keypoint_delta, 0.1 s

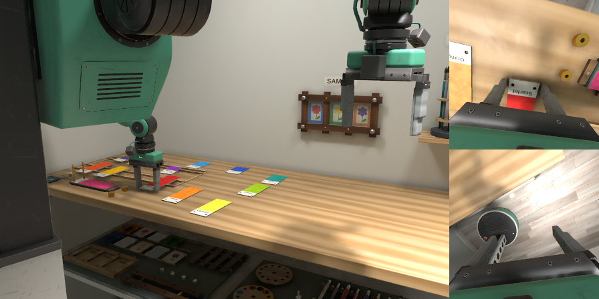R 261 103 641, 0 100 0, 66 0 -75, 110. L -269 405 1248, 0 100 0, -88 0 48, 67. Base. Camera 424, 0 22 98, 100 1 0

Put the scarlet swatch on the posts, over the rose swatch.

R500500500 L500500499515499495485500511 B500500500
